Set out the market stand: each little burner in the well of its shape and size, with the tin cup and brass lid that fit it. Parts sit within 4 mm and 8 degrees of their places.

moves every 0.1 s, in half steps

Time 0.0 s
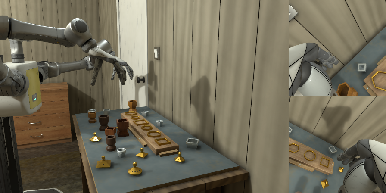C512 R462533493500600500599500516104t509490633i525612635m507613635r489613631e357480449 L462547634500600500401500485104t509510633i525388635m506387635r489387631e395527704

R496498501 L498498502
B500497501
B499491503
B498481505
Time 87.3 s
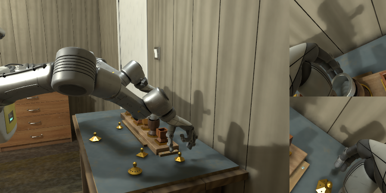C512 R535595470500600500594500535063t512511634i525591636m507590635r489543571e456512398 L511575524500600500419500442046t513484634i525421635m507422636r489454560e420516566

R496506500t501504500i500495500m500495500 L495514502t500490499
R496506500t501504500i500495500m500495500 L496516500t500490499
R497506501t501504500i500495500m500495500 L497516501t500490499i500503500
R497506501t501504500i500495500m500495500 L497512501t500490499
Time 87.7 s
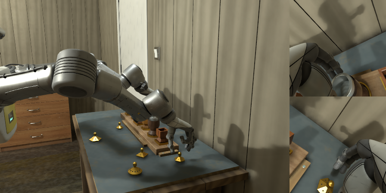C512 R535597470500600500594500535052t513516634i525584636m507583635r489543571e457513398 L511579524499600501419500441046t513484634i526421636m507422636r489454560e420519566

R497508501t501504500i500495500m500495500 L497508501t500490499
R495508502t501504500i500495500m500495500 L497504501t500490499
R495506502t501504500i500495500m500495500 Lt500490499
R497506501t501504500i500494500m500495500 Lt500490499
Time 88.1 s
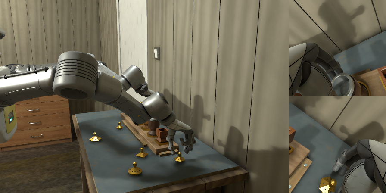C512 R535600470500600500594500535041t514521634i525578636m507577635r489543571e457514398 L511580524499600501419500442046t513484634i526421636m507422636r489454560e421520566

R497506501t501504500i500494500m500495500 L496498500t500490499
R497506501t501504500i500494500m500495500 Lt500490499
R496504500t501504500i500494500m500495500 Lt500490499
R496504500t501504500i500494500m500495500 Lt500490499
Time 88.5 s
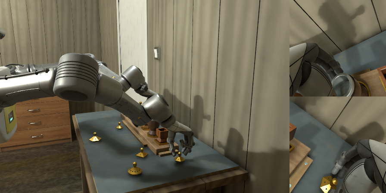C512 R535601470500600500594500535029t514526634i525570636m507570635r489543571e457515398 L511580524499600501419500442046t513484634i526421636m507422636r489454560e420520566

R497504501t501504500i500494500m500495500 Lt500490499
R497502501t501504500i500494500m500495500 Lt500490499
R497500501t501504501i500494500m500495500 Lt500490499
Rt501504501i500494500m500495500 Lt500490499
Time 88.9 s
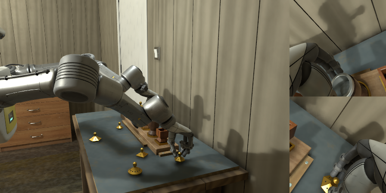C512 R535602470500600500594500535017t515530634i525563636m507564635r489543571e457516398 L511580524499600501419500442046t513484634i526421636m507422636r489454560e420520566

R497498501t501504500i500494500m500495500 Lt500490499
Rt501506500i500494500m500495500 Lt500490499
R497500501t501506500i500495500m500495500 Lt500490499
Rt500501500i500496499m500495500
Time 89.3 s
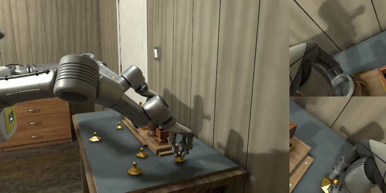C512 R535602470500600500594500535007t516535635i526557637m507559636r489543571e457516398 L511580524499600501419500442046t513484634i526421636m507422636r489454560e420520566

Rt500504499m500499499
Rt501509497i499495498m499497498r500501497
R496498500t501511497r500500497
Rt501511497i498494498m500495498r500500497
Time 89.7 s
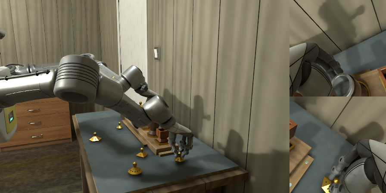C512 R535603470500600500594500535006t516536634i526556636m506558635r489544569e457516398 L511580524499600501419500442046t513484634i526421636m507422636r489454560e420520566

Rt501510497r500500497
Rt500507498i499495498m500496498r500500497
Rt500507498r500500497
Rt500507498r500501497
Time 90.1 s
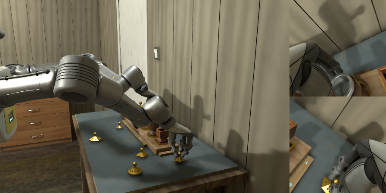C512 R535603470500600500594500535005t516535634i526555636m507558635r489544565e457516398 L511580524499600501419500442046t513484634i526421636m507422636r489454560e420520566

Rt501508498i498496499
Lt501494500i500502500m499504499
L497500503t500499500i500501500m500501500
Lt500501500i500499500m500499500
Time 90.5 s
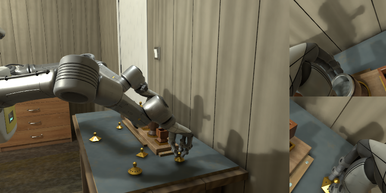C512 R535602470500600500594500535005t516535634i526556636m507558635r489545563e457516398 L511580524499600501419500442048t513486634i526421636m507422636r489454560e420520566

hold
L497496501i500498500m500498500
L497488501t500501500i500498500
L497470503t499504500i500496500m500496500
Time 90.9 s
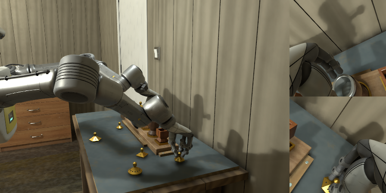C512 R535602470500600500594500535005t516535634i526556636m507558635r489545563e457516398 L511579524499600501419500442051t512487634i526419636m507420636r489454560e420519566

L496450511t499506500i500491500m500490500r500502504e496476500
R497494501 L494438528501498498500t499506500i500490500m500488500r500501506e489466513
R497484501t500508498m500497499r500501500 L488440553500494500500t500503500r500501507e485470529
R497470503 L488448577500492500500t500500499r500501506e479476543
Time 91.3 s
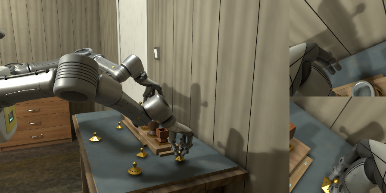C512 R535601470500600500594500535006t516535634i526556636m507558635r489545563e457516398 L510567532500600501421501439068t512493634i526408636m507408636r489455567e418512570

R495448507 L486462593498490499500t500498500r500501505e476482553
R492430510498506499500t500507498e494460511 L485478601498488499500r500501503
R488414521498512499500t500507498e493450519 L484488603500488500500
R481410538500518500500t500508498m500496498 L484494603502488501500t500499500
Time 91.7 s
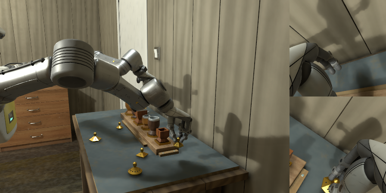C512 R534588473500600500595500531006t516535634i526556636m507558636r489546563e455507399 L508563551500600500425500434067t512491634i526408636m507408636r489457571e412509583

R475416555500522500500t500509498i499495498r500500499 L484500603500488500500
R468430567500524500500t500510498m500495498 L486504604500488500500
R463444580499524502500t500510497r500501498e510468570 L486508604500488500500e477508538
R461458586497524501500t500510497i498495498e512472581 L484508603500486500500
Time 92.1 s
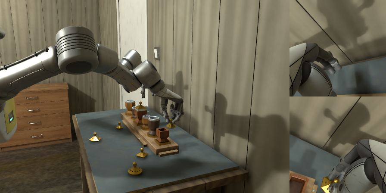C512 R528572486500600501599500514005t516536635i526556636m507558636r489546562e456499408 L506564574500600500432500427066t512490634i526408636m507408636r489457571e406510594

R459468591498524499500t500510497e512478588 L484508603500486500500
R458478593500524500500t500510497e510486593 L485510601500488500500
R458488593500524500500t500510497r500500499e507492599 L486514599500488500500
R456494593498524499500t500510497e505498605 L486520599500488500500
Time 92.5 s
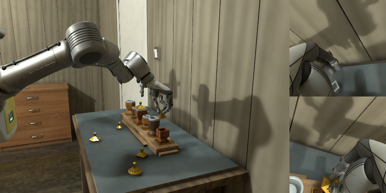C512 R519568509500600500600500493005t516536634i526556636m507558636r489547560e457494427 L503567599500600500440499420066t512490634i526408636m507408636r489457571e400512602

R456496594498524499500t500509497e500502607 L485526597501488498500
R456498593500524500500t500509497e495506609 L485534595501488498500
R458498593500524500500t500510497e488510611 L488546589500486500500
R459500591500522500500t500510497e483514611 L491558576502488501500
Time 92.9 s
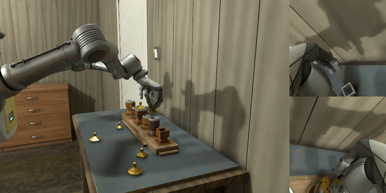C512 R510568530500600500597500475005t516536634i526556636m507558636r489547560e456494450 L500576619500600499448499415066t512490634i526408636m507408636r489457571e396517608

R460506588500520500500t500510497 L490572560503490499500
R462512578500516500500t500510497 L492576544501492498500
R469524559500510500500t500510497m499495497 L495568526
R482528536501504498500t500510497 L496552509
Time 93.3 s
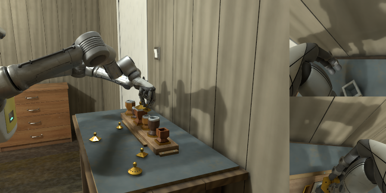C512 R503571545499600500594500465005t516536634i526556636m507558636r489547560e452499469 L499591628500600499452499412066t512490634i526408636m507408636r489457571e396527610

R492526514t500510497 L498534499
R498516499t500510498 L498518495
Rt500509498
R497500497t500510498
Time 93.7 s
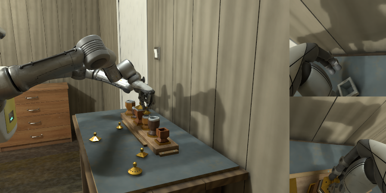C512 R502575547500600500594500465005t516536634i526556636m507558635r489547560e452501471 L499596628500600500452500412066t512490634i526408636m507408636r489457571e396530610

Rt500510497 L498498499
Rt500510497
Rt500510497
Rt500510497
Rt500510497
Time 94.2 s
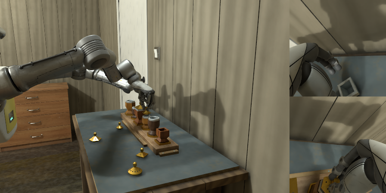C512 R502575547500600500594500465005t516536634i526556636m507558635r489547560e452501471 L499596628500600500452500412066t512490634i526408636m507408636r489457571e396530610

R500498494t500509497 L498496495
R501498492t500509497 L498496493
Rt500510497 L498496493
Rt500510497
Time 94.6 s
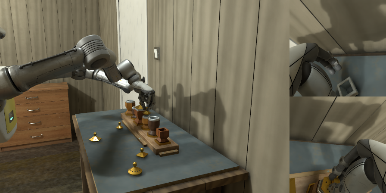C512 R503575546500600500594500465005t516536634i526556636m507558635r489547560e452501471 L499596628500600500452500412066t512490634i526408636m507408636r489457571e397530610

Rt499510497
Rt499510497
R497498497t499510497 L499498497t500498500i500501500m500503500
R497502497501496496500t499510497 L499504497t501496500i500503500m500505500
R497506497500494494500t499510497e500502500 L499510497t501496500m500505500
R498508495t499510497 L499514497t501496500i500504500m500505500
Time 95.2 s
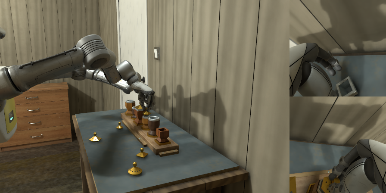C512 R502576546503600500594498467005t516536634i526556636m507558635r489547560e452501470 L499597628500600500452500412059t512487634i526410636m507412636r489457571e397531609

R497508497501498498500t499510497 L497516497t501496500i500504500m500506500
R499508497t499510497 L497516497t501496500i500504500m500506500
R499506497t499510497 L499514497t501496500i500505500m500506500
Rt499510497 L499510497t501496500i500506499m500506499
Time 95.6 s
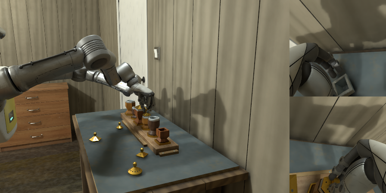C512 R502578546503600500595497468005t516536634i526556636m507558635r489547560e453502470 L499601628500600500452500412049t513482634i526415636m507419636r489457571e397533609

R497502497t499510497 L497508497t501496500i500506499m500506499
Rt499510497 Lt501496500i500506500m500505500
R499498497t499510497 L496500499t501496500m500504500
Rt499510497 Lt501496500i500505500m500505500
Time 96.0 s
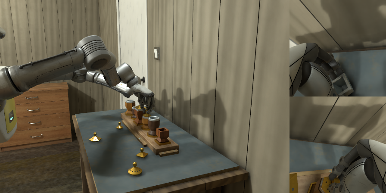C512 R502579546503600500595497468005t516536634i526556636m507558635r489547560e453502470 L499603628500600500452500412038t514478634i526423636m507425635r489457571e397534609

Rt499510497 L499498497t500501500i500506500m499500500
Rt499509497 Li500506500m500499500
Rt499509497 Lt500496499i499501499m500502499
Rt499510497 Lt501489499i499501499m500505499r500500498
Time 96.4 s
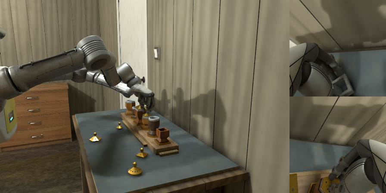C512 R502579546503600500595497468005t516536634i526556636m507558635r489547560e453502470 L499603628500600500452500412037t514480634i526427636m507426635r489457571e397534609

Rt499510497m500496498 Lt501487498i499502499m500505499r500500497
Rt498510498 Lt501490499r500500497
Rt498510498 Lt501491498i500504499r500500497
Rt499506499i499497499m500497499 Lt500491498m500505498r500500497
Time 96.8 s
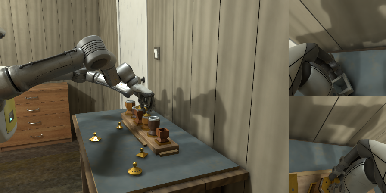C512 R502579546503600500595497468005t516536634i526556636m507558635r489547560e453502470 L499603628500600500452500412035t514477634i526425635m507426636r489457568e397534609

Rt500501499i500499500m500499500 Lt500491498r500500497
R499500497t500500499i500501500m500501500
Rt500499500 Lt500491499r500499497
R497494497t500499500i500501500 L497494497
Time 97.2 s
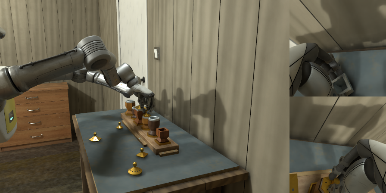C512 R502579546503600500595497468008t516534634i526557636m507559636r489547560e453502470 L499603628500600500452500412035t514477634i526426635m507426635r489457565e397534609

R498484495i500501500m500501500 L497484497
R497472490t499496499i500506500m500504499e501502503 L497466497t500491499m499505499r500499498e507482492
R495462479t499493500i500513501m500510500r500498504e499480487 L498444493t500491499
R494462459500496500500t499491500i500517501m500513500r500497507e503468465 L499424485500502500500t501491499r500499498
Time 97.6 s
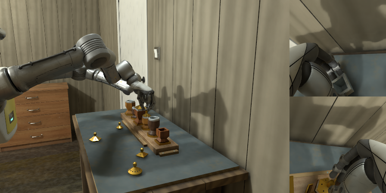C512 R502574544503600500595497468018t515530634i526563636m507564635r489546561e452499468 L499597628500600500452500412035t514477634i526426635m507426635r489455561e397530609

R492472431500490500500t499491500i500513499m500512500r500498508e513468432 L502408471500506500500t500491498r500499499
R488492408499486502500t499495500m500507500r500499506e518476408 L504406455502510501500t500491498
R488504397499482502500t500499500r500500504e516482395 L510414435502514501500t500491498
R487514394499478502500e515492388 L510428423500516500500t500491498
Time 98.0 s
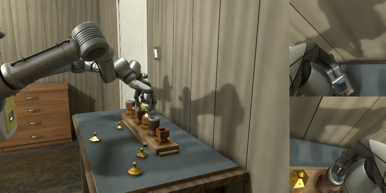C512 R500571527503600500598497478038t514522634i526576635m507576635r489543570e455492448 L501578618500600500446501416035t514477634i526426635m507426635r489454560e396519608

R487518394499476502500t500502500r500500502e509500386 L512442412499516502500t500491498
R487518394499476504500t500502500r500500501e503504386 L512454406499516502500t500491498
R487520393499478504500e498510388 L514466401500518500500t500491498
R487520393499478502500e492514386 L516474397500518500500t500491499m500505498
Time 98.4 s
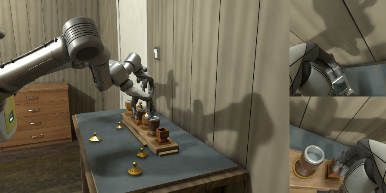C512 R498576504502600500600498496036t514524634i526576635m507576635r489544571e455491422 L504568599500600500435500424035t514477634i526426635m507426635r489454560e399513603

R487520394499476502500e483516387 L514484394498516499500t500491499
R488518397499476502500 L514488396498516499500t500491499
R486518396499478502500 L513492398500518500500t500491499
R486518396499478502500 L516492397500518500500t500491499
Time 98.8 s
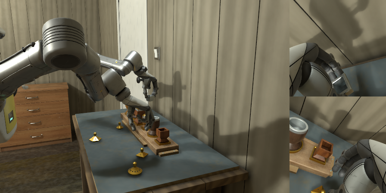C512 R495580481502600500599498514035t514525634i526576635m507576635r489544571e450495396 L508565576500600500426500433035t514478634i526426635m507427635r489454560e405512595

R486520396499476502500 L514492396500516500500t500490499
R488520397499478502500e445520402 L514494396498516499500t500490499e534500444
R486524401499480502500e441518413 L514494396498518499500t500490498e533498442
R486528411499484502500 L513492398498518499500t500491498e532502439
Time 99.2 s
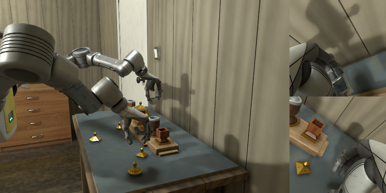C512 R493584461501600500596499528035t514525634i526576635m507576635r489544571e437500373 L511564556500600500419500441035t514477635i526426635m507426635r489454560e412511584

R489536432499490502500 L513494398500516500500t500491498e532506433
R493538457499494502500 L514496401500516500500t500491498e528504432
R496530481 L514498401498518499500t500491499
R497518497 L513500398498518499500t500491499
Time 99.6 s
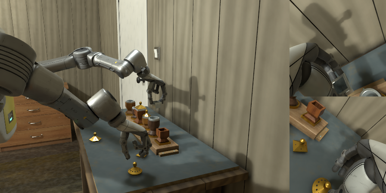C512 R491592448500600500594500535035t514525634i526576635m507576635r489544571e432504366 L515563533499600500412500452035t514477634i526426635m507426635r489454560e418511570

L512506400499516497500t500491499
R497500501 L512514400501514498500t500490498
L512524406501512498500t500490498e519524417
L509536420498510499500t500491498e515528427
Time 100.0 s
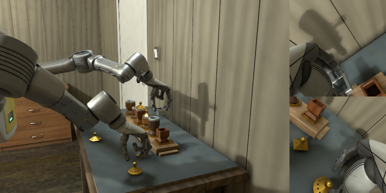C512 R491594448500600500594500535035t514525634i526576635m507576635r489544571e432505366 L519567508500600500407500464035t514477634i526426635m507426635r489454560e422515554

L505546446498506499500t500491498e512534447
L502546471t500491499
L500534489t500491499
L496520499t500491499
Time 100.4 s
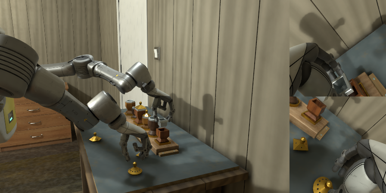C512 R491594448500600500594500535035t514525634i526576635m507576635r489544571e432505366 L520576500499600500406499466035t514477634i526426635m507426635r489454560e424521546

L496508500t500491498
L496500500t500491498
Lt499491498
Lt499491499i499503500
